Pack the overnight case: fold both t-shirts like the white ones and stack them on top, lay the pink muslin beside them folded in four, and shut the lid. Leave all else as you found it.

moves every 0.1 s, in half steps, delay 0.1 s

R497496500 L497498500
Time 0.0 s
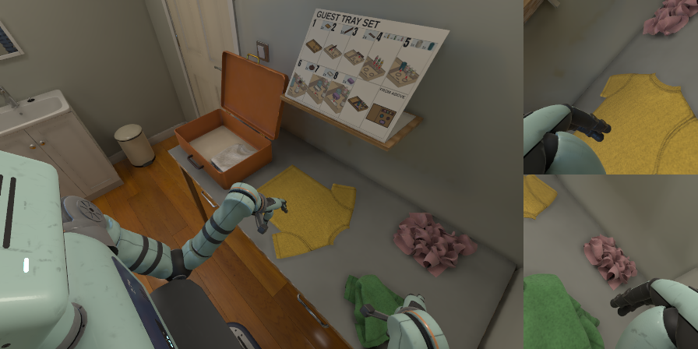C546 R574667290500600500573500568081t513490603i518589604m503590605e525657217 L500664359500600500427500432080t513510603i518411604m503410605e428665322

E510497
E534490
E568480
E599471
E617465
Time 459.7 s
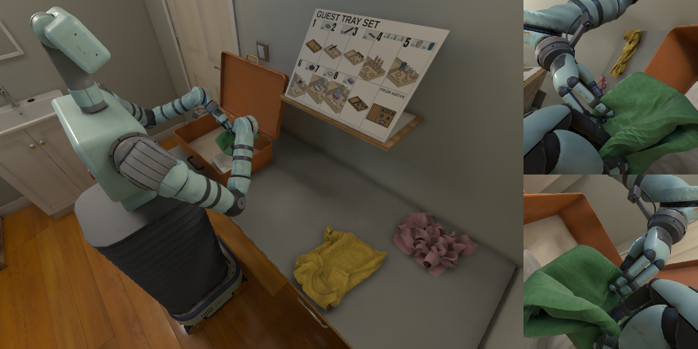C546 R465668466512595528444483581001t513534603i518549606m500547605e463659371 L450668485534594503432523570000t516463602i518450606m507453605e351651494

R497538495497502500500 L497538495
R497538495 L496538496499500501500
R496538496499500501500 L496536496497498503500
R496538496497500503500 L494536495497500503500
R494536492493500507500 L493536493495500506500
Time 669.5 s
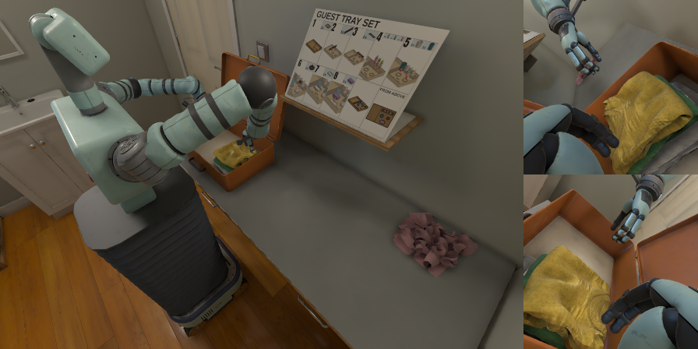C546 R476662447498600504461496592035t513515604i518563605m503563605e493563379 L433664496508599494420511559039t512487605i518435605m503435605e340620513

Re508512491
Re508512491
hold
Re507512493 L499496499
Re509516490
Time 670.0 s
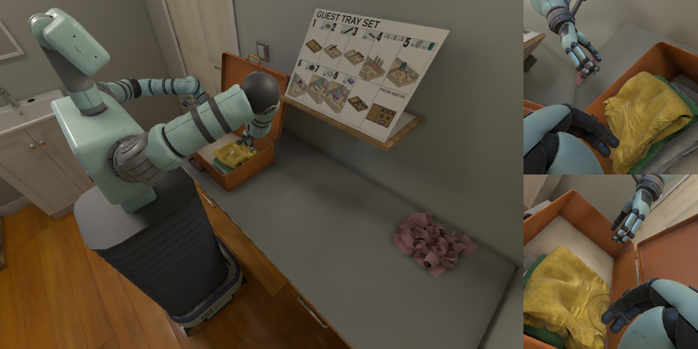C546 R476661447498600504461496592035t513515604i518563605m503563605e495565376 L433664496508599494420511559039t512487605i518435605m503435605e340620513

Re510516485
Re510518485
Re510520485 L500498497
Re512526484
Re517540475
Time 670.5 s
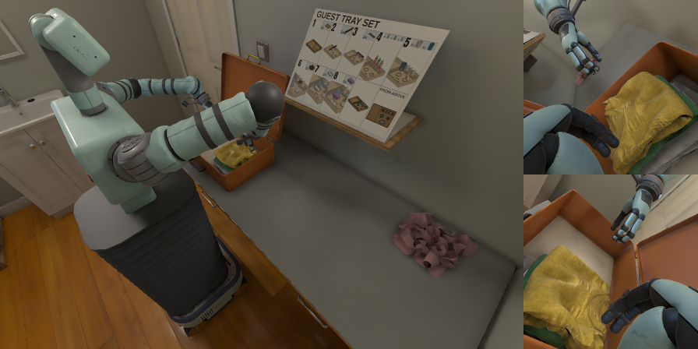C546 R476662447498600503461496592035t513515604i518563605m503563605e498570372 L433664496508599494420511559039t512487605i518435605m503435605e340620513

Re521550465
R499498499500500500500e522564460 Le501502499
R500498497e516564466
Re509538478
hold
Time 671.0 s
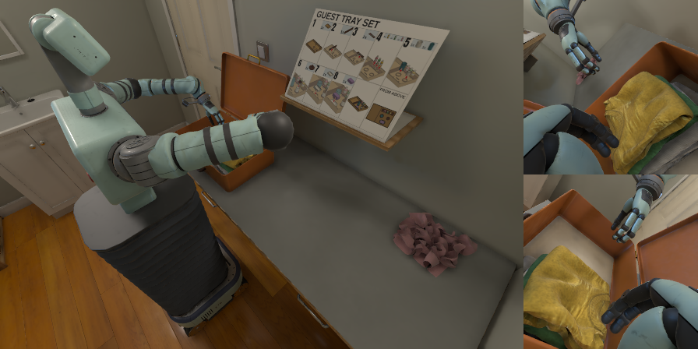C546 R476662447498600503461497592035t513515604i518563605m503563605e502582364 L433664496508599494420511559039t512487605i518435605m503435605e340620513

hold
hold
hold
R494494500501498501500
R478490510509496508500
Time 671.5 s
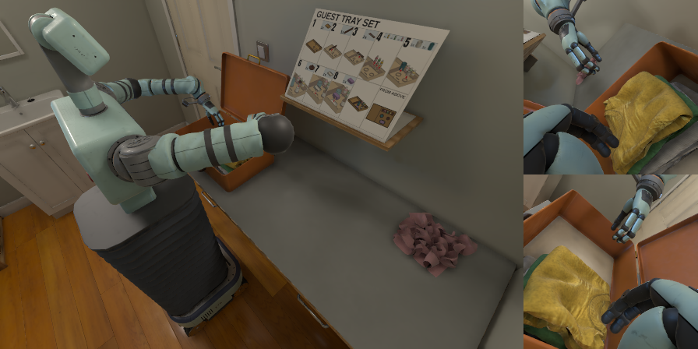C546 R476662447498600503460496592035t513515604i518563605m503563605e502583363 L433664496509599494420511559039t512487605i518435605m503435605e340620512

R456482522521492516500
R437468535531490522500
R426448544543494530500e502556491
R431428551556500534500e501568487
R449406554566510534500e497584479
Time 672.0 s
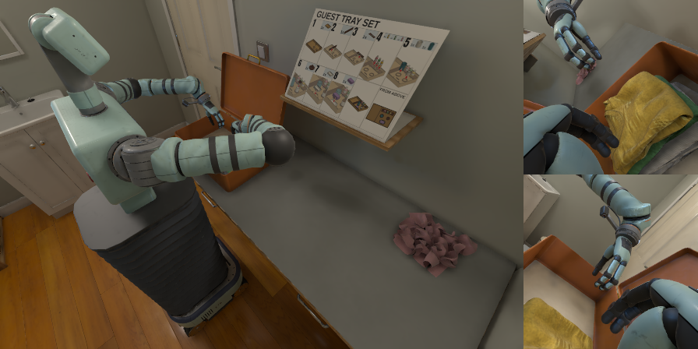C546 R459650459475590535461457581035t513515604i518563605m503563605e503595361 L433664496509599494420511559039t512487605i518435605m503435605e340620512

R480392549569526534500e491600468
R526390537564544530500e483610458
R575402515554562527500e473616449
R618430490538576523500e464614441
R646468459518584519500e454608435
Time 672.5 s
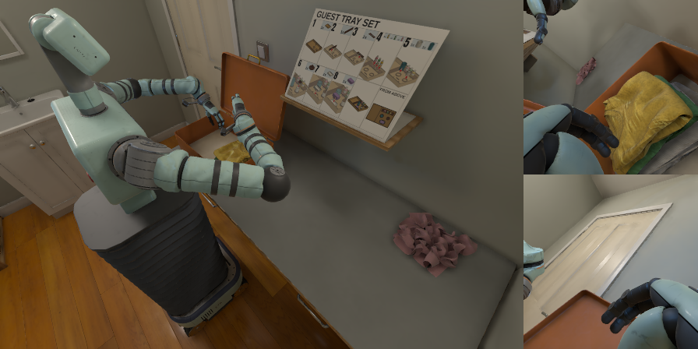C546 R468625469482555581502417556035t513515604i518563605m503563605e500615353 L433664496509599494420511559039t512487605i518435605m503435605e340620512

R657510425497584516500e445600430
R648546396474576514500e437588426
R624572375460566515500e433576427
R594586361450550514500e432562429
R564588359447536514500e434548433
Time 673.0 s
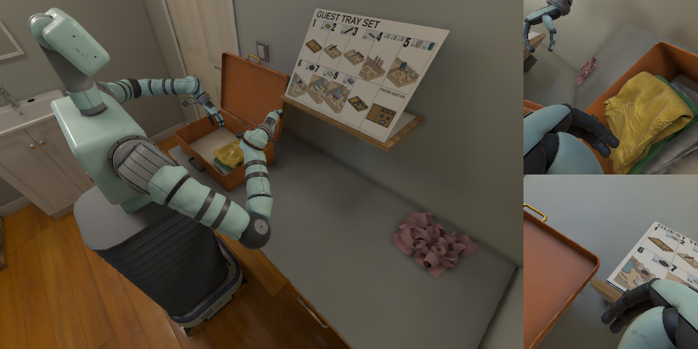C546 R508635444527570566550431552035t513515604i518563605m503563605e486638333 L433664496509599494420511559039t512487605i518435605m503435605e340620512

R537578367450522514500e439536443
R517564384454512513500e446526452
R504548405464506511500e458516463
R497532431474502509500e470508473
R496518459483500504500e484504485
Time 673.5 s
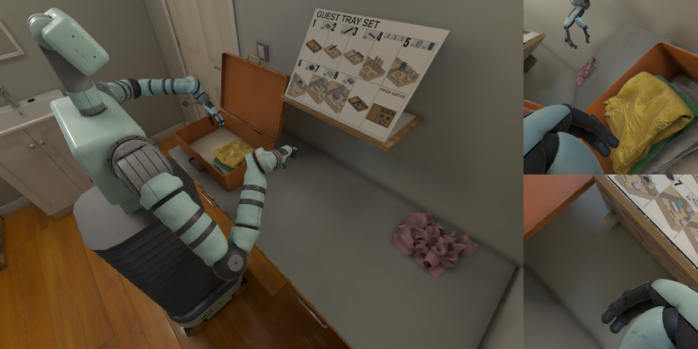C546 R515653411525592530564461566035t513515604i518563605m503563605e471647317 L433664496508599494420511559039t512487605i518435605m503435605e340620512

R499504483e496502496
Re500502503
hold
hold
R497498497
Re484524518
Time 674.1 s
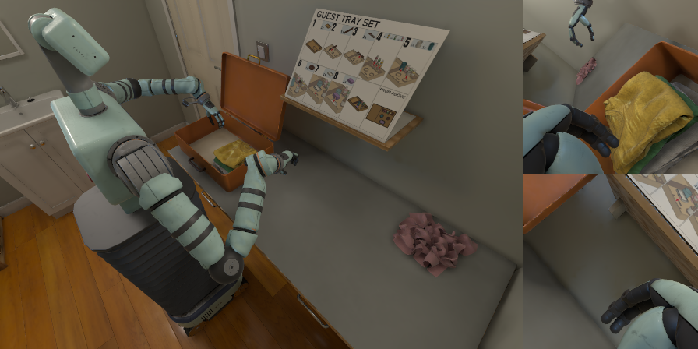C546 R515655408524594525565465568035t513515604i518563605m503563605e468647315 L433664496508599494420511559039t512487605i518435605m503435605e340620512

Re466550542
Re457558555
Re454554561
Re453550568
Re459542568
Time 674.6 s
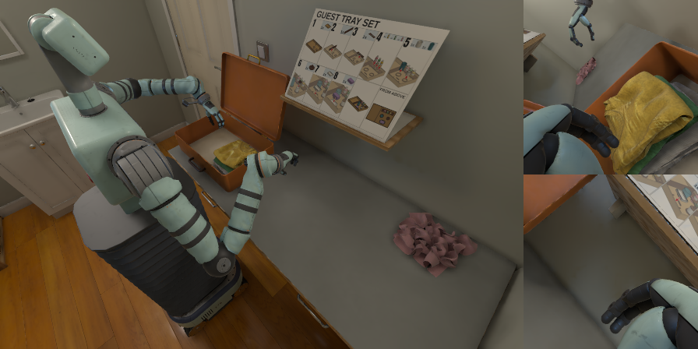C546 R515655408524594525564465568035t513515604i518563605m503563605e459659325 L433664496508599494420511559039t512487605i518435605m503435605e340620512

hold
Re494506516
hold
hold
hold
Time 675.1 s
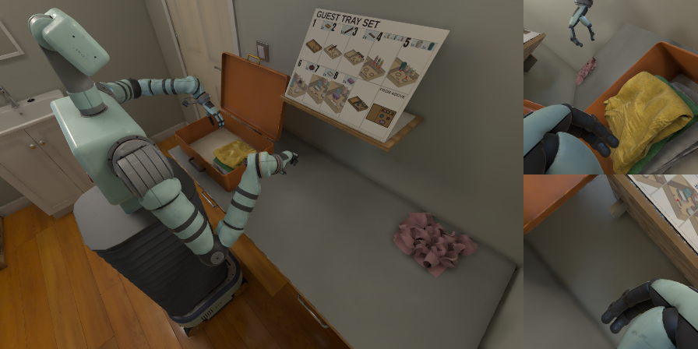C546 R515655408524594525565465568035t513515604i518563605m503563605e453665334 L433664496508599494420511559039t512487605i518435605m503435605e340620512

B500499500
B500494498
B500487495
B500478492
B500469489
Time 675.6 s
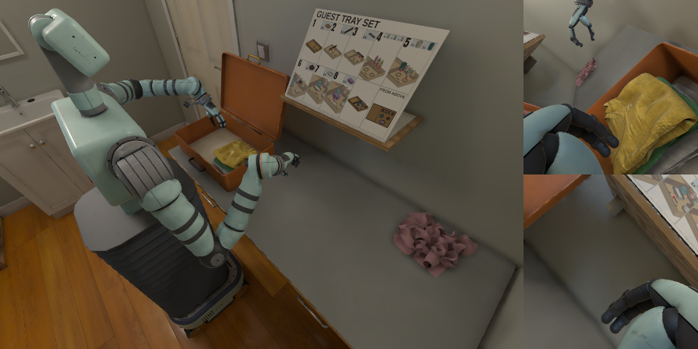C546 R518655403524594524565465567035t513515604i518563605m503563605e456665328 L438664492509599493421511560039t512487605i518435605m503435605e346620509

B500462487
B500455484
B500449482
R498496499500500500500 B500443480
B499439478
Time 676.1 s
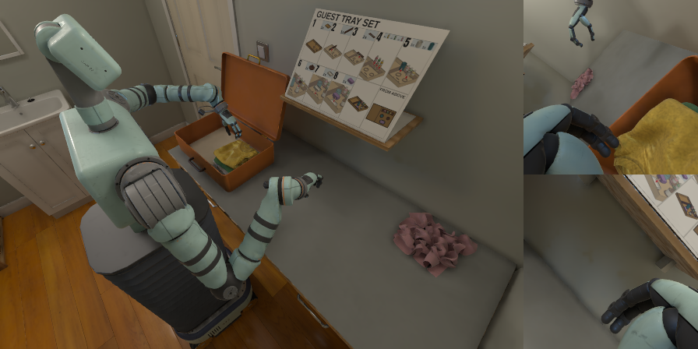C546 R535655374526594523570466563035t513515604i518563605m503563605e469665304 L461664468508599493425511565039t512487605i518435605m503435605e370620491

B499435477
B499432477
B499431476
B499431475
B499432476
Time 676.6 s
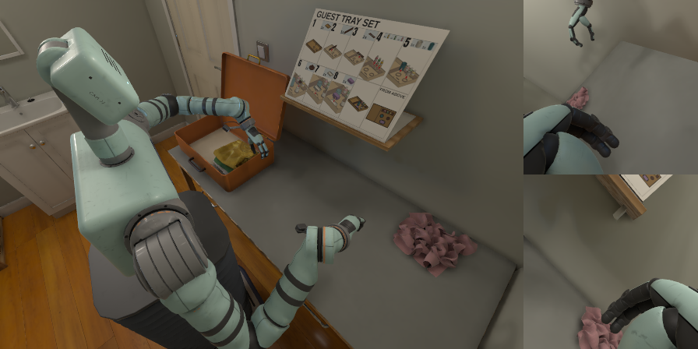C546 R557655330528594521575466556035t513515604i518563605m503563605e484665268 L492664431507599492431510572039t512487605i518435605m503435605e403620463

B499433476
B500436477
B500439479
R497498501 B500444481
B499450482
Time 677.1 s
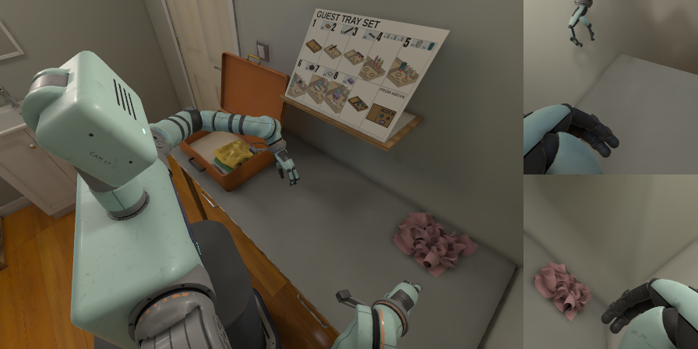C546 R574655289529594518580466550035t513515604i518563605m503563605e496665233 L517664395506599492438510578039t512487605i518435605m503435605e431620434

B499457484
B500464487
B501472490
B500480493
B500488496
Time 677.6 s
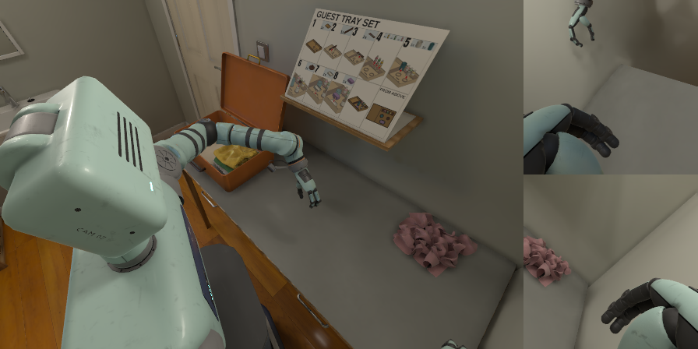C546 R581655267530594517582466546035t513515604i518563605m503563605e500665216 L529664375506599492441510580039t512487605i518435605m503435605e443620420

hold
hold
hold
hold
hold
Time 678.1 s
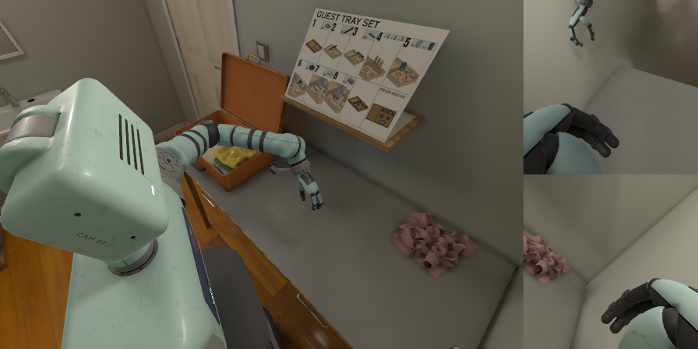C546 R581655266530594517582466546035t513515604i518563605m503563605e501665213 L530664374506599491442511580039t512487605i518435605m503435605e446620417

hold
B502501500
B512504500
B526508500
B536511500
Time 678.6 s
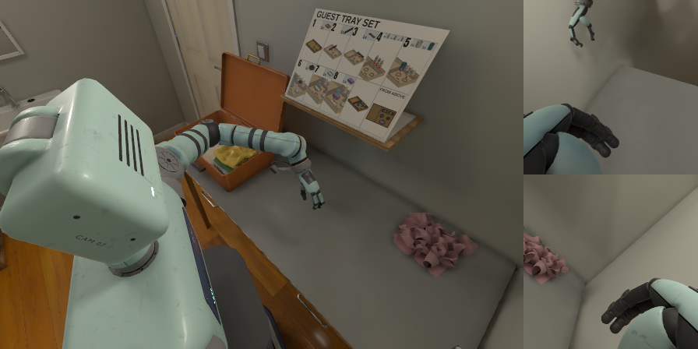C546 R582654266531594517582465546035t513515604i518563605m503563605e502665214 L531663375507599492442510581039t512487605i518435605m503435605e447620419

B537512500
B529509500
B514504500
hold
hold
